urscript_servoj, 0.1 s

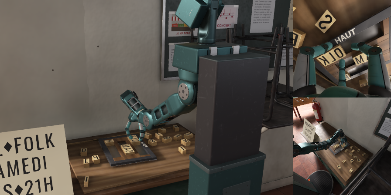R joints -4 48 58 -36 -96 -120, 615 -20 70, -13 2 -99, -42 90 7, 59, tips 0 -39 152, 31 18 151, -34 19 152. Torso joints 594. Base. Camera -847 669 765, 86 -43 -28, -45 -89 1
servoj([-0.0745, 0.8323, 1.0191, -0.6225, -1.6724, -2.0992])
rq_move(154)
set_thumb([0.000, -0.039, 0.152])
set_index([0.031, 0.018, 0.151])
set_middle([-0.034, 0.019, 0.152])
set_torso([0.594])
set_base([0.000, 0.000, 0.0000])

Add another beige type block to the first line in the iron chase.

servoj([0.0027, 0.8408, 1.0123, -0.5930, -1.6278, -2.2299])
rq_move(136)
set_thumb([0.000, -0.043, 0.152])
set_index([0.037, 0.021, 0.152])
set_middle([-0.037, 0.021, 0.152])
set_base([0.000, 0.000, 0.0004])
